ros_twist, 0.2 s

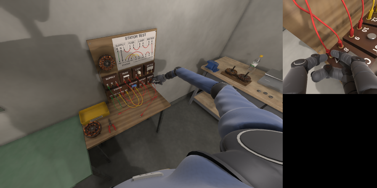R 1019 -508 131, 60 42 -68, 23 73 65, 0, tips 0 -19 172, 15 11 174, -15 -25 120. Base. Head -20 45. Camera 134 -37 931, 66 -23 -72, -34 -94 0

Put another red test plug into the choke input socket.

twist: {linear: {x: 0.002, y: 0.000, z: -0.002}, angular: {x: 0.00, y: 0.00, z: 0.00}}
gripper: {position: 0.007}
thumb: {thumb_x: 0.000, thumb_y: -0.037, thumb_z: -0.004}
index: {index_x: 0.000, index_y: 0.018, index_z: 0.006}
middle: {middle_x: 0.000, middle_y: 0.000, middle_z: 0.000}
cmd_vel: {linear: {x: 0.000, y: 0.000}, angular: {z: 0.00}}
head: {pan: 0.00, tilt: 0.00}
